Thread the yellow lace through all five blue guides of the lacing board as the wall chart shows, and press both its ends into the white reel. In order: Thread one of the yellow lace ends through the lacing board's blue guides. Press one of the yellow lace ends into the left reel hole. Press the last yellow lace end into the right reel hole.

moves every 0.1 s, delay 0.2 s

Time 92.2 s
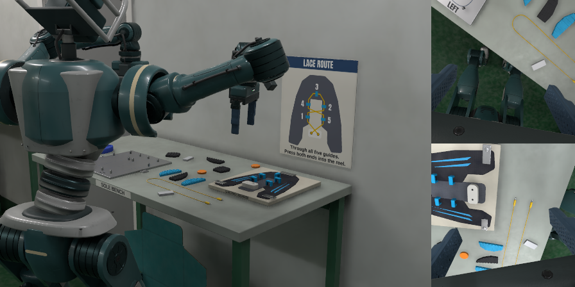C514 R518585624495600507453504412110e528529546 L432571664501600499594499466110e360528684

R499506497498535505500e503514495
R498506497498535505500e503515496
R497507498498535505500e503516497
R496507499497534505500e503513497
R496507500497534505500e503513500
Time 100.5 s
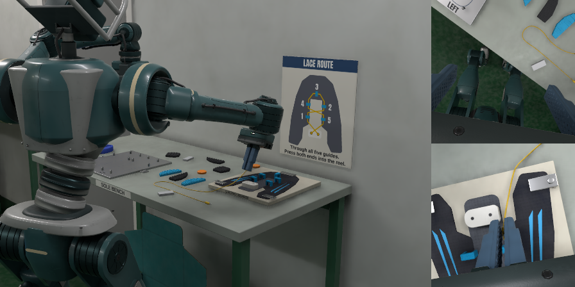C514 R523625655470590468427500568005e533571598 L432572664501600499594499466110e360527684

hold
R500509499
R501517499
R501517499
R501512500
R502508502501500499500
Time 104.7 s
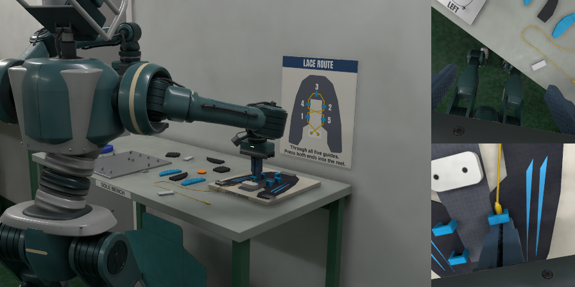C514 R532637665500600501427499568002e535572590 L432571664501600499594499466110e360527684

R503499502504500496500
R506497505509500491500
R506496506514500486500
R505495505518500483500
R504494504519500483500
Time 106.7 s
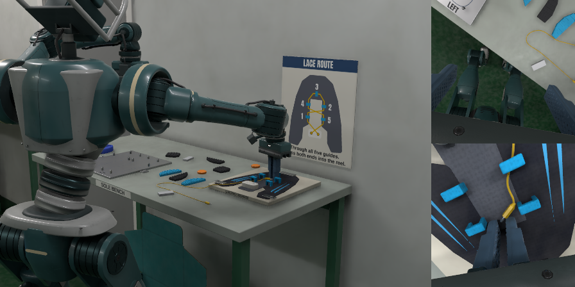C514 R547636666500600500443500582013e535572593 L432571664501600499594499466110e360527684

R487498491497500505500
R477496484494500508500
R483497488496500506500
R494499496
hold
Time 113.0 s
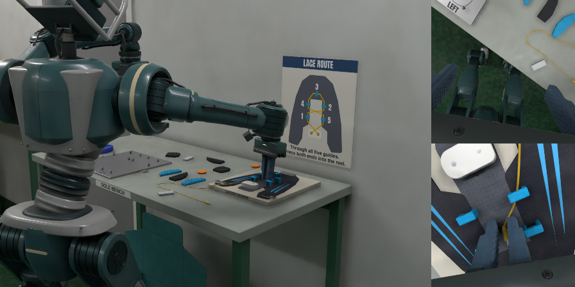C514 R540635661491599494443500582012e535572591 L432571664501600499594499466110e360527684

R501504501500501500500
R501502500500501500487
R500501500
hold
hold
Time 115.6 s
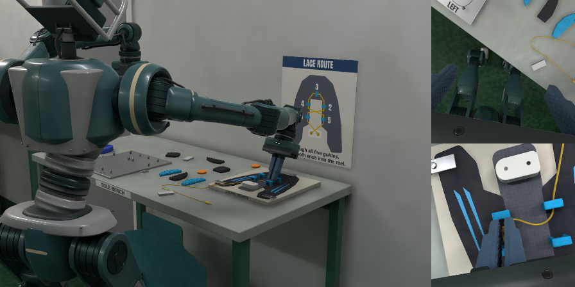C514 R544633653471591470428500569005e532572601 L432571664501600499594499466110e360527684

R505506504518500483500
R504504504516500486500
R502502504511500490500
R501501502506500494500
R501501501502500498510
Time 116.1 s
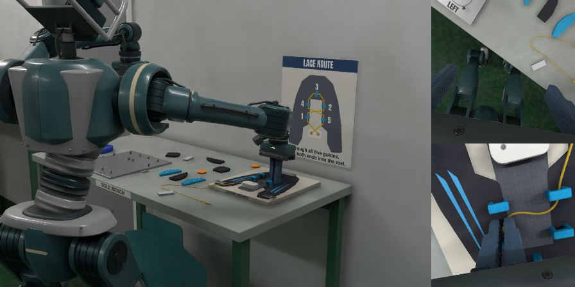C514 R546636655495600495427500569005e536571585 L432571664501600499594499466110e360527684

R501502500500500500507
hold
hold
R500501500500500500503
R500500499
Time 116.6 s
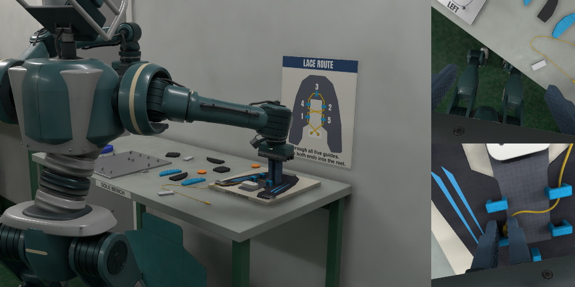C514 R546636656500600501428500569012e537570582 L432571664501600499594499466110e360527684

R499498499499500500514
hold
hold
hold
R501500501
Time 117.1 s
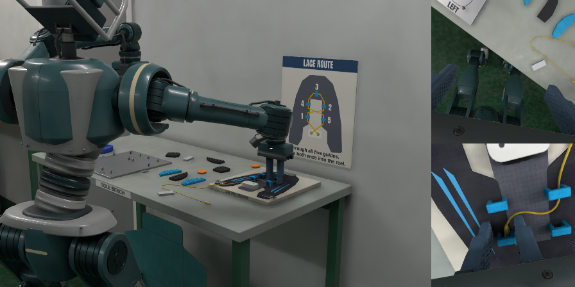C514 R546636656500600500428500569028e537570582 L432571664501600499594499466110e360527684

R505500506
R510500511e499498514
R512500514
R512500513
R507501508
hold
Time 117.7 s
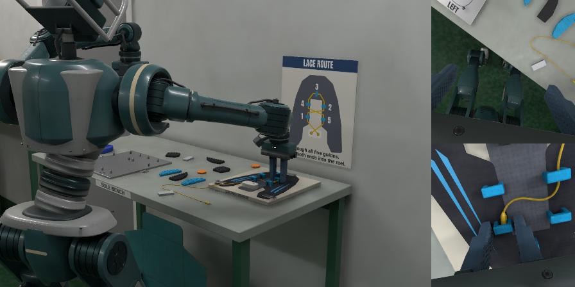C514 R550636660500600500428500569028e536570587 L432572664501600499594499466110e360527684

hold
hold
R500501500500500500494
R500502500500499500485
R500502500
R500502500
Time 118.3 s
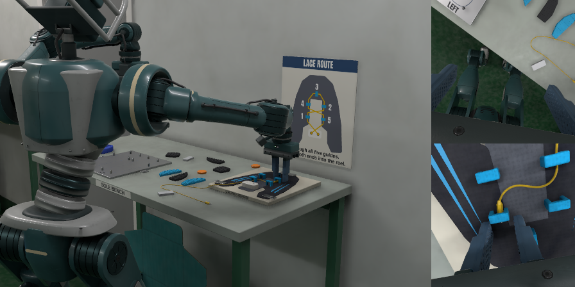C514 R552636662500600500428500569027e536570589 L432571664501600499594499466110e360527684

hold
R500500500500500500487
hold
R500500500
hold
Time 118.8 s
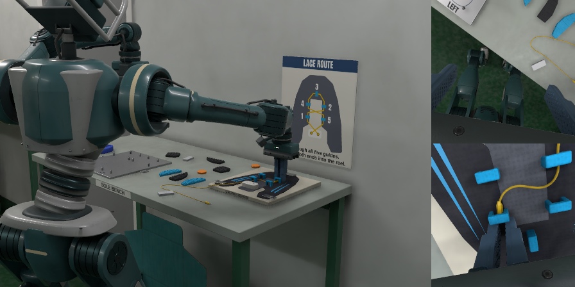C514 R551637662500600500427500568004e536571589 L432571664501600499594499466110e360527684

hold
R503500503
R506499507
R509498510
R512498512
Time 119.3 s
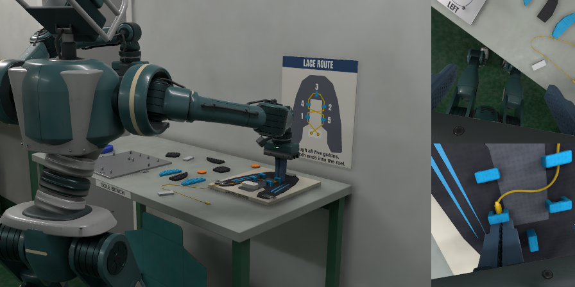C514 R552637662500600500427500568002e535571590 L432571664501600499594499466110e360527684

R518499511
R523499510
R526499510
R525499509
R515500505
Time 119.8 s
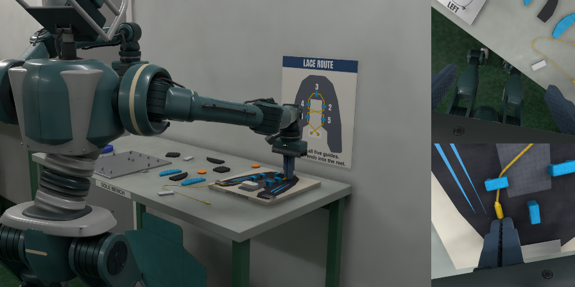C514 R560636668499600500427500568002e533571599 L432571664501600499594499466110e360527684

R505501502501500499511
hold
hold
hold
R498500498499500501500
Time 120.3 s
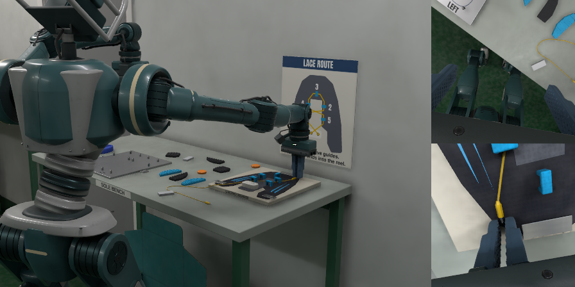C514 R567637670500600501427500568012e530571605 L432571664501600499594499466110e360527684

R489498488495500504500
R481496480493500507500
R486497484495501505500
hold
R499501500499500501500
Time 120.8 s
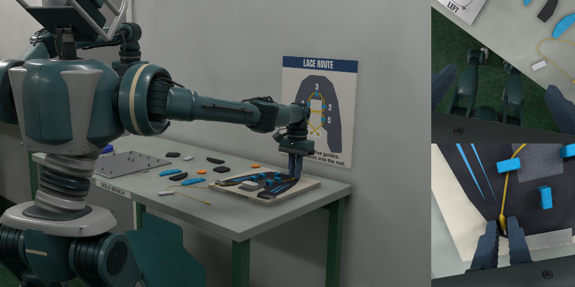C514 R563636666495600495427500568013e531571602 L432571664501600499594499466110e360527684

hold
hold
R499502500500501500500
R499504501
R499504502500501500500
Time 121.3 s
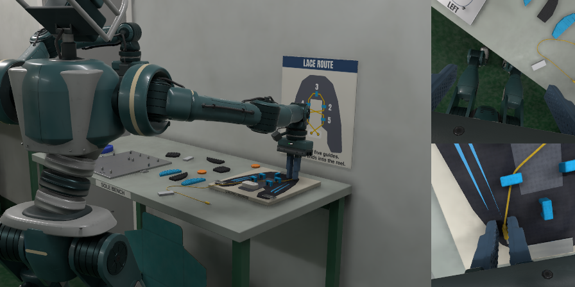C514 R561636664493599493427500569013e532571602 L432571664501600499594499466110e360527684

R500502501500501500487
R500500500
hold
hold
R500500500500497500500
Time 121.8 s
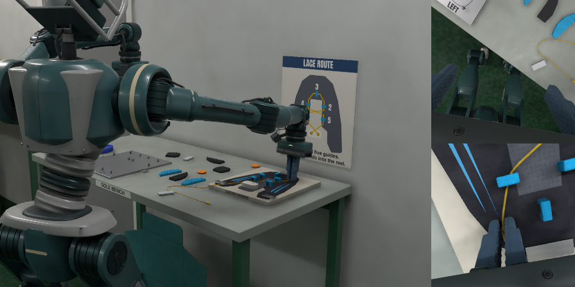C514 R561637665493599493428500570006e531571603 L432571664501600499594499466110e360527684

R499498500500485500500
R497496500500471500500
R496497500500462500500
R496499500499458501500
R496500501499457501500
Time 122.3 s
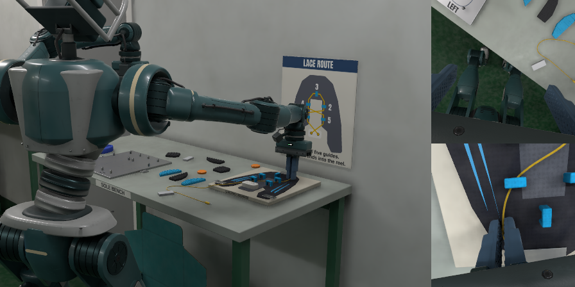C514 R560636665495599492415500552005e532571602 L432571664501600499594499466110e360527684

R496500501500457500500
R497500500500457500500
R496501500500456501500
R496501501500456501500
R496501500500460501500
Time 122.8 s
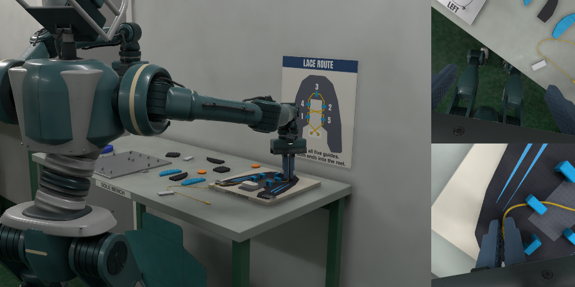C514 R558636665503599490403500475005e532570600 L432571664501600499594499466110e360527684

R498500500500475500500
R499500500500491500500
hold
R500500500
R499500500
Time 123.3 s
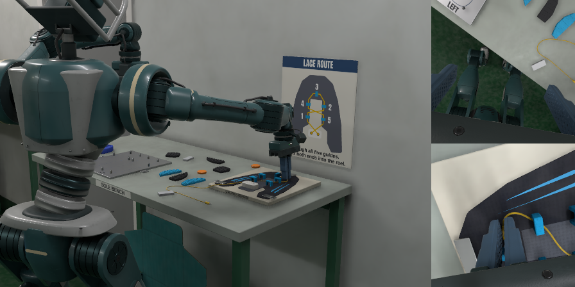C514 R557636665508599493431500427005e534570597 L432571664501600499594499466110e360527684

R497501503
R494501505
R492501507502500502500
R492501507504500504500
R494501506505500505500
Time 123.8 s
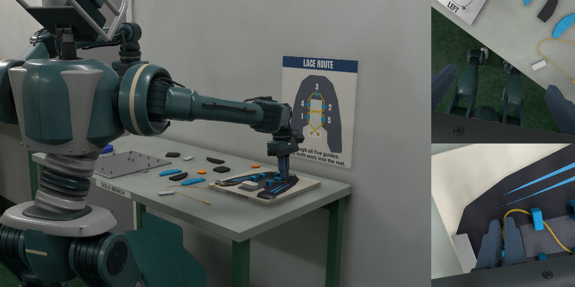C514 R555636667507600493431500427005e533570598 L432571664501600499594499466110e360527684

R496500504505500504500
R498500502503500503500
R500500500501500501510
R500500500500500500507
hold
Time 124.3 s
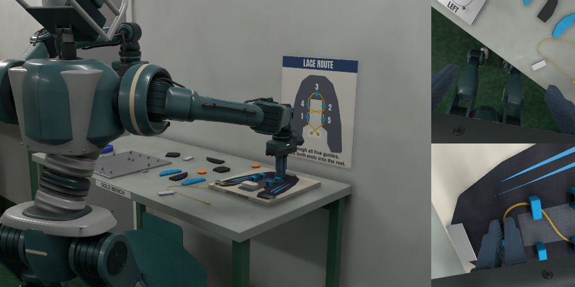C514 R553636669500600500431500427006e534571597 L432571664501600499594499466110e360527684

hold
R500500500500500500503
R500498500
R500497499500500500513
hold
R501499500
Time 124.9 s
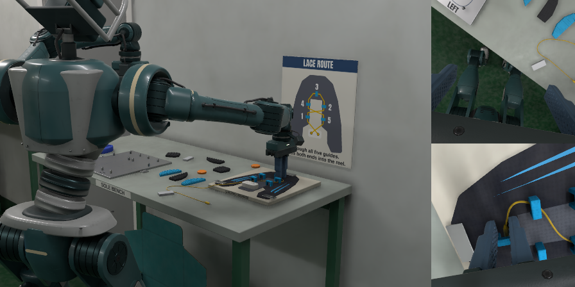C514 R553636669500600500431500427015e534571597 L432571664501600499594499466110e360527684

hold
R499500501
R494500505
R489501510
R487501513
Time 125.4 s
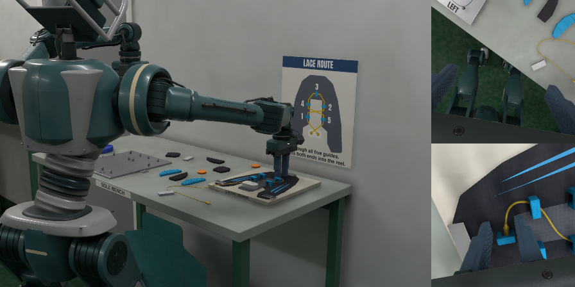C514 R553635669500600500431500427028e534570597 L432571664501600499594499466110e360527684

R488501512
R493501507
hold
R500500500
hold
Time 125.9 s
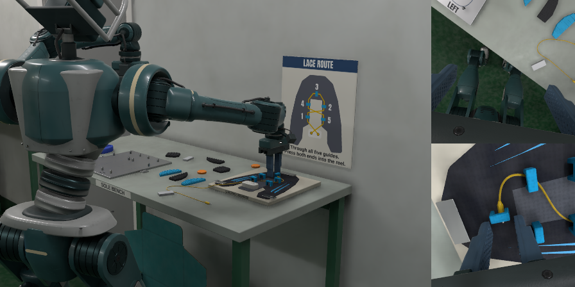C514 R547636674500600500431500427028e532571601 L432571664501600499594499466110e360527684

R500500500500500500494
R499502499
R499504499500500500490
hold
R500501500
hold
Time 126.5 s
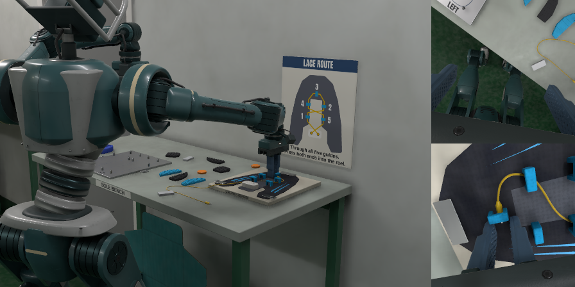C514 R547637674500600500431500427014e532571601 L432571664501600499594499466110e360527684

R500500500500500500487
hold
hold
hold
hold
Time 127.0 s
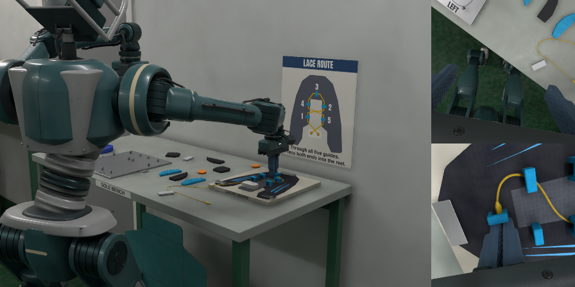C514 R547637674500600500431500427002e532571601 L432571664501600499594499466110e360527684

R497500503
R494499507
R491499510
R489499512
R487499514
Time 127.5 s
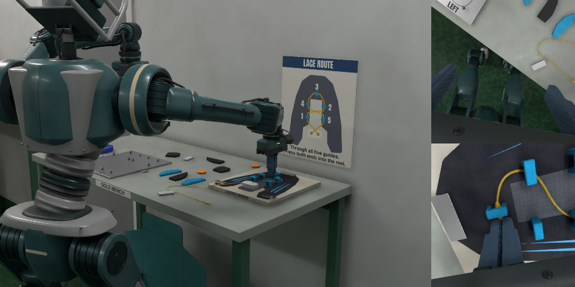C514 R545637676500600500431500427002e532572602 L432571664501600499594499466110e360527684

R484499517
R483500518
R484500517
R491501511
R497501504500500500511
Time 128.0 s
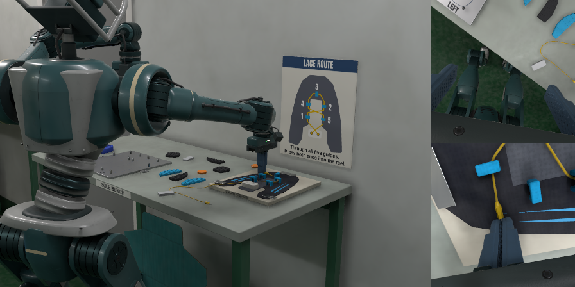C514 R537636684500600500431500427002e528572609 L432571664501600499594499466110e360527684

R500501500
hold
hold
R502500498500500499500
R512498489496500496500
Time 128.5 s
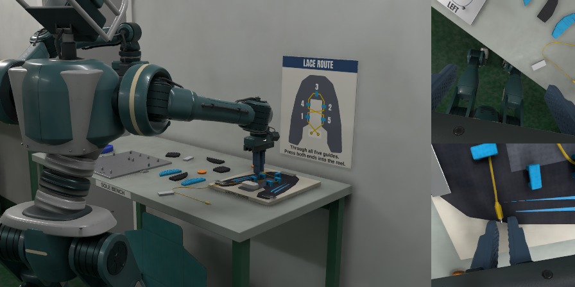C514 R535637686500600500431500427013e526572612 L432571664501600499594499466110e360527684

R520496481493500493500
R515496486495500495500
R505499494498500498500
hold
hold
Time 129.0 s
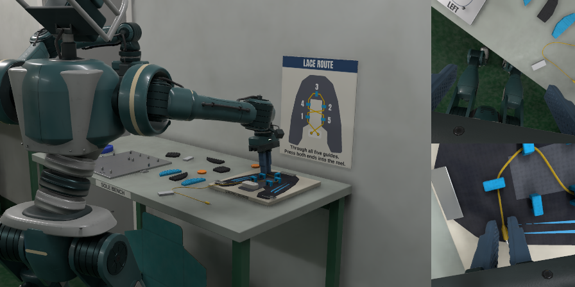C514 R541636680507600493431500427013e528571610 L432571664501600499594499466110e360527684

R500502500500501500500
R499504500
R499503500500501500500
R499501501500501500487
hold
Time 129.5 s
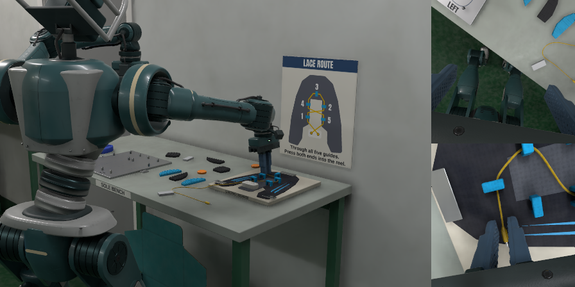C514 R541637680507599493430500428013e528571610 L432571664501600499594499466110e360527684

hold
R500500500
hold
hold
hold
hold
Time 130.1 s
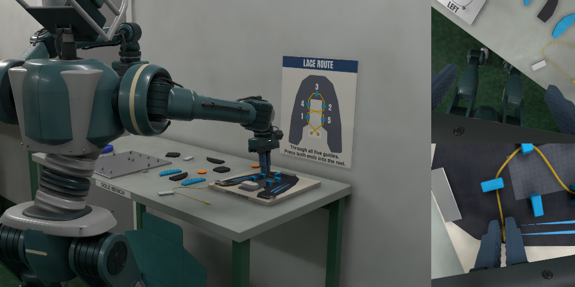C514 R541637680507599493430500429006e527571610 L432571664501600499594499466110e360527684

R500500500500497500500
R501499498499485500500
R502497497499471500500
R503497497500462500500
R502499496500458501500
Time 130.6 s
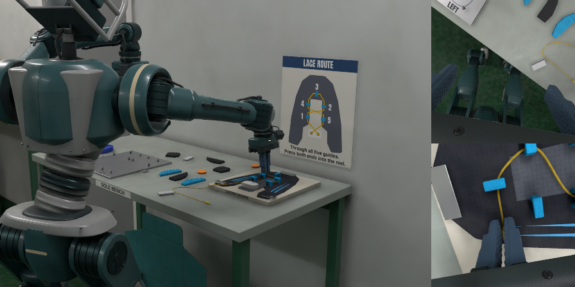C514 R541637680508599493437500422005e528571610 L432571664501600499594499466110e360527684

R502501496499457501500
R502501496499456501500
R502501496500456500500
R502500496500456500500
R503500496500457501500
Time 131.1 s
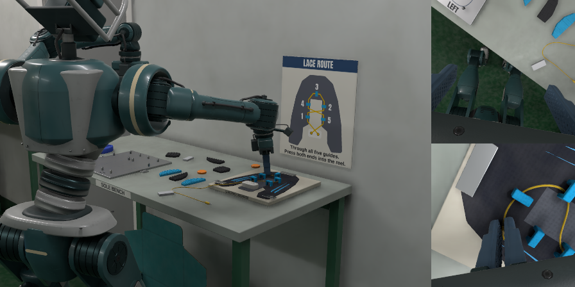C514 R542636678510599501509500400005e531570604 L432571664501600499594499466110e360527684

R503500497499460501500
R501501498499474500500
hold
R500500500
hold
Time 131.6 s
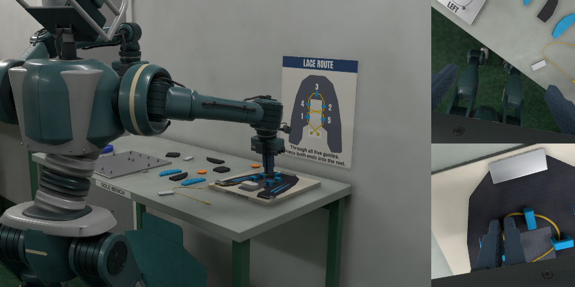C514 R543636677507599507572500431005e533569598 L432571664501600499594499466110e360527684

R500500500
R497500497
R495500493500500501500
R493501492499500503500
R493501493497500504500
R495500495495500505500
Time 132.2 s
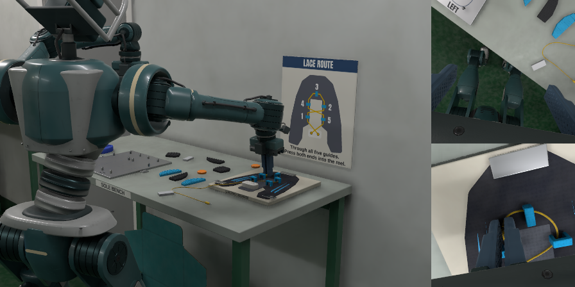C514 R542636675507599507573500431005e534569597 L432571664501600499594499466110e360527684

R496500496495500505500
R498500498497500503500
R499500500499500501510
R500500500500500500507
R500500500
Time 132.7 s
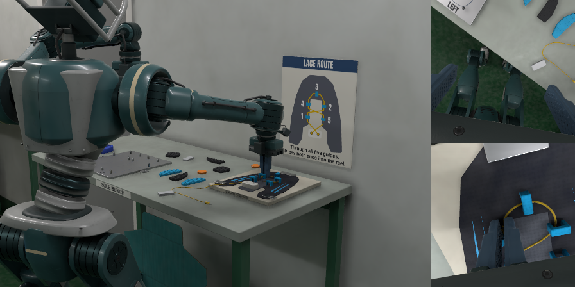C514 R540636672500600501573501431005e533569598 L432571664501600499594499466110e360527684

hold
R500500500500500500503
R500498501
R501497501500500500512
hold
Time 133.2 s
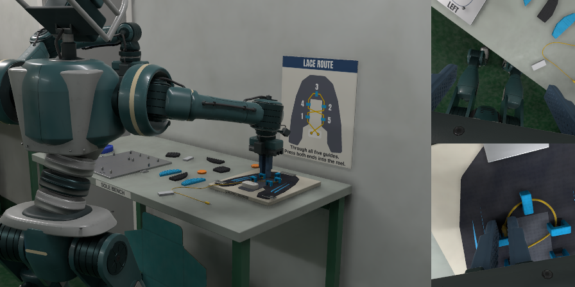C514 R540636672500600501573501431016e533569598 L432571664501600499594499466110e360527684

hold
hold
R499500499
R494500494
R490501489
R488501487
